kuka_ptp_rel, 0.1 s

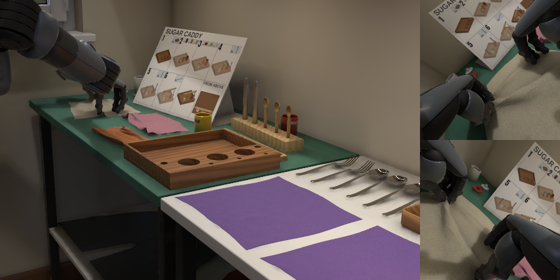R joints 60 8 -68 70 20 -81 84, 628 110 816, 2 0 -100, 99 -16 2, 44, tips 17 0 123, 25 59 125, 6 62 125, -13 50 121. L joints 57 64 -70 86 76 -37 10, 681 266 817, 0 0 -100, -89 46 0, 0, tips 19 -50 118, 25 -61 125, 6 -54 124, -13 -52 121. Torso joints 601. Base. Camera -591 -1310 1264, 74 61 -29, 64 -77 2

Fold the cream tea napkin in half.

R: GRIP(37.9)
R: SET_index({index_x -0.1, index_y -1.8, index_z -0.4})
R: SET_middle({middle_x 0.0, middle_y -1.9, middle_z -0.4})
L: PTP_REL {A1 0.03, A2 0.03, A3 0.04, A4 -0.02, A5 0.09, A6 -0.04, A7 -0.08}
